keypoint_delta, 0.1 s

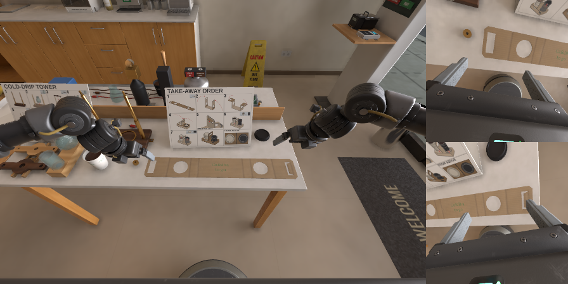R 298 528 438, -19 91 38, 98 17 9, 110. L -292 562 394, 13 94 31, 99 -11 -9, 110. Base. Head 0 50. Camera 734, 0 77 64, 100 0 0

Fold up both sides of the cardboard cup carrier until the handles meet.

R522546494520516499523498482 L517527498490505506488498494 B500500500 E501500
